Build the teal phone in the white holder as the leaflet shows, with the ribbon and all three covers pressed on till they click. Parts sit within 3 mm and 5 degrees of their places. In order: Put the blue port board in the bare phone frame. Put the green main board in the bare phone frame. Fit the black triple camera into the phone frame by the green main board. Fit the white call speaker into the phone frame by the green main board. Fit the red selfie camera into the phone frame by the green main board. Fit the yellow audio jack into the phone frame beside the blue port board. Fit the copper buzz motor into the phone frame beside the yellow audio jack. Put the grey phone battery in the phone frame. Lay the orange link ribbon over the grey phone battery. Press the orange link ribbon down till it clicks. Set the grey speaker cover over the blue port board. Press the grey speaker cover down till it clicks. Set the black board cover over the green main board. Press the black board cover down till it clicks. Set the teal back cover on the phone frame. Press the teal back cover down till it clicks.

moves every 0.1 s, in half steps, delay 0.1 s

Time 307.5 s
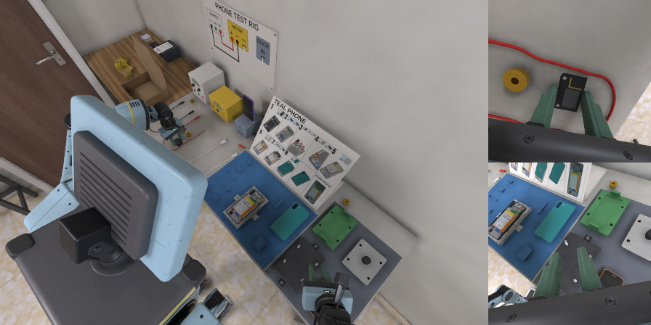C557 R539686274506571570600500491023e513646161 L398734434500600500430500428033e342653388

L518470487
L533460475e504476499
L556462458500502500500e518474504
L570474444e532480509
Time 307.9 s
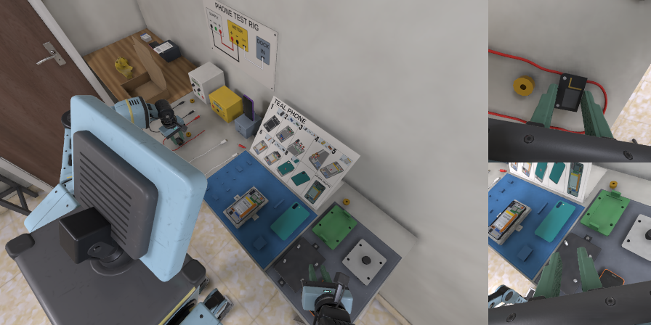C557 R539686274506571570600500491023e513646161 L402729431501600500430501428033e342650388

L580486437500502500500
L583494434
L585500433499502498500
L583500434e563488510
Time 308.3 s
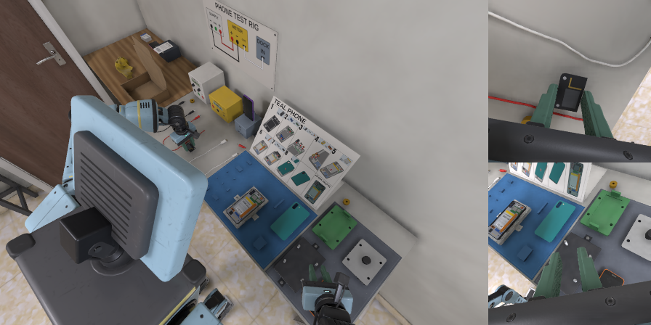C557 R539686274506571570600500491023e513646161 L418725418500600501429501429033e350647390

L585500433499502498500
L584500431500502500500
L582502430498502501500
L583498434499502498500
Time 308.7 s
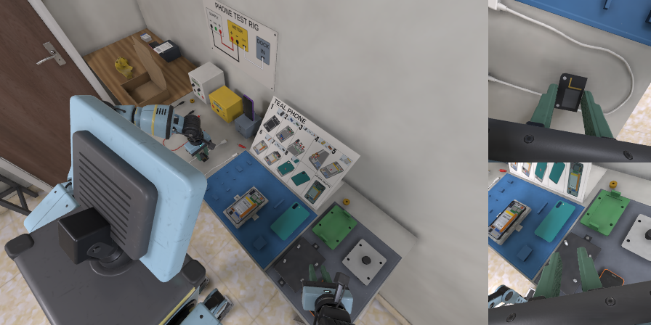C557 R539686274506571570600500491023e513645161 L438725401500600501428501431033e364645392

L585498433499502498500e582492495
L583500434e586492490
L583500434500502500500e585498486
L583498434e584500481
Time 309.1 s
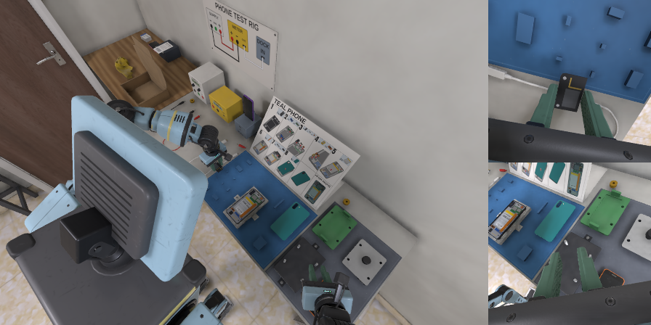C557 R539686274506571570600500491023e513646161 L456725387500600501427501431033e382644391

L582502433499502498500e587504476
L585500433499504498500
L585498433
L582500433500502500500
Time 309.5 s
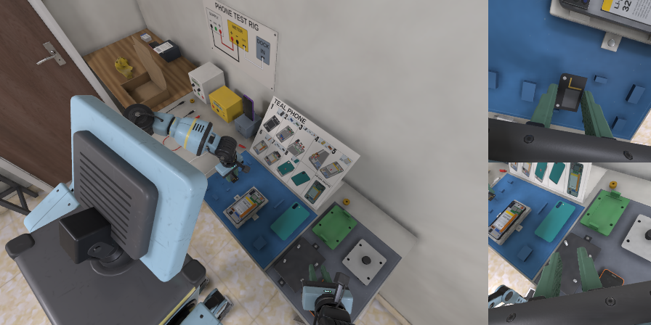C557 R539686274506571570600500491023e513646161 L474725372501600500426501433033e400645385

L582498435
L583500434500502500500
L577504439
L566506448
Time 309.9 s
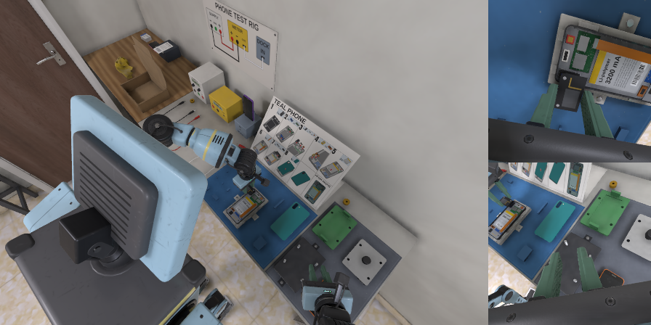C557 R539686274506571570600500491023e513646161 L492725358500600500425500434033e418648376

L541508469500502497500
L521508484
L508506497
L502504499500500500500
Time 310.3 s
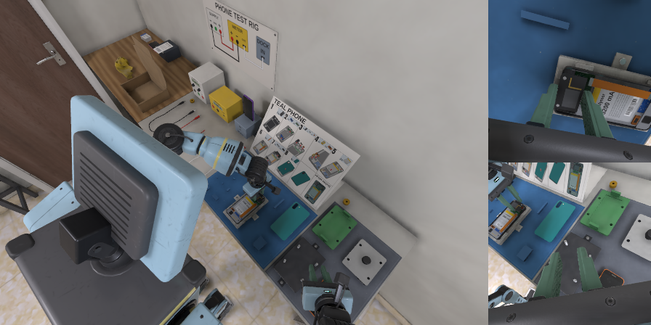C557 R539686274506571570600500491023e513646161 L500726352501600501424501434033e427651368

hold
hold
L499502498
L498504497
L496506495500502500500
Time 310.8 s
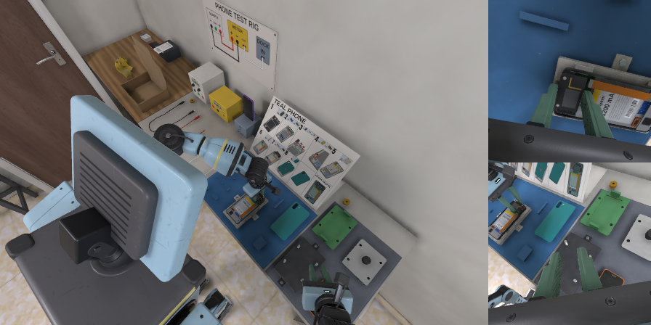C557 R539686274506571570600500491023e513646161 L500727351501600501425501434033e427651368

L498506494
L499506496
hold
L500502500
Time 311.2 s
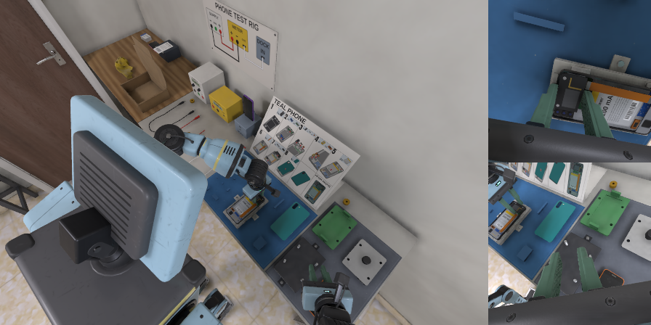C557 R539686274506571570600500491023e513646161 L499728350501600501424501435033e427652368

hold
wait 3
L498500501500500500505
hold
hold
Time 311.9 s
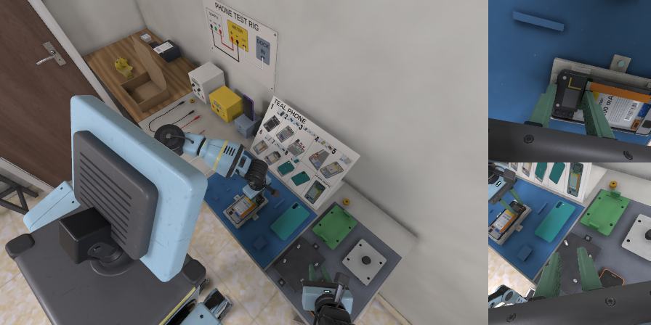C557 R539686274506571570600500491023e513646161 L499728350501600501424501435038e427652368

hold
L500498500
L501492502
L500486503
L498482504
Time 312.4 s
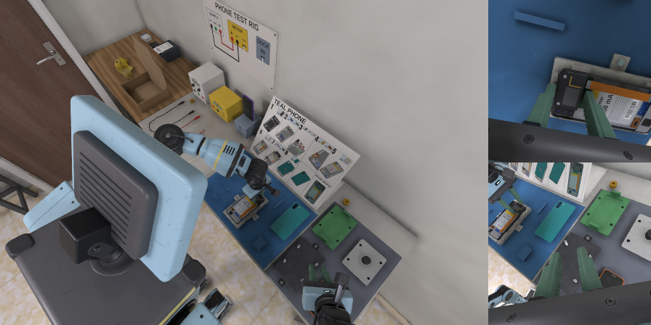C557 R539686274506571570600500491023e513646161 L499727351501600501424501435038e427652368

L497486502500500500508
hold
hold
hold
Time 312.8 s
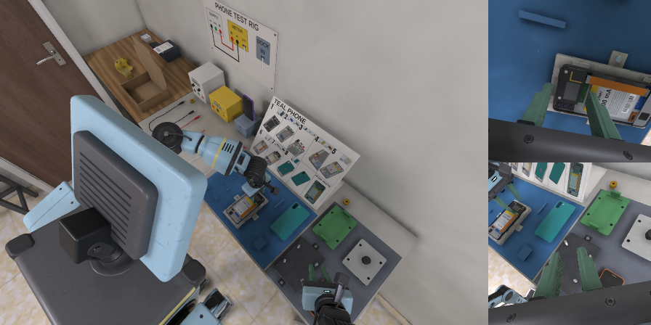C557 R539686274506571570600500491023e513646161 L499725351501600501424501435046e426650369

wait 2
L502498499498494497461
L502498499494488495500e495496506
L503498500491478492500
L503498500490470490500
L503498500490468487500
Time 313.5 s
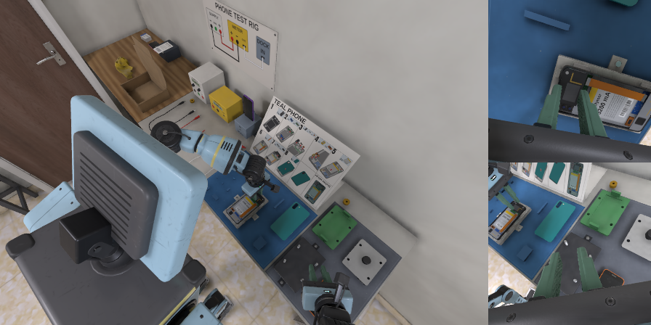C557 R539686274506571570600500491023e513646161 L499725351504600497430501428016e425649370

L503500500489468486500
L504498502491466484500
L503498500491466484500
L503498500491466484500
